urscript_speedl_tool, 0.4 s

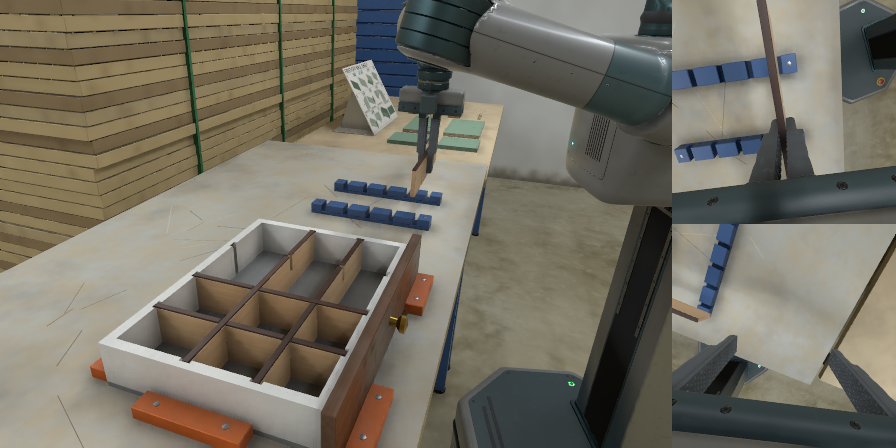R 262 183 1279, 0 100 0, 9 0 100, 128. L 200 311 989, 0 100 0, 94 0 -34, 8. Base. Camera 426, 1 42 91, 100 -1 0

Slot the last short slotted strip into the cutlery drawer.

speedl(in_tool([0.000, -0.001, 0.000, 0.00, 0.00, 0.00]), a=5) # right
rq_move(0) # right
speedl(in_tool([-0.217, -0.067, -0.056, 0.00, 0.01, -0.77]), a=5) # left
rq_move(255) # left
set_base([0.000, 0.000, 0.000])
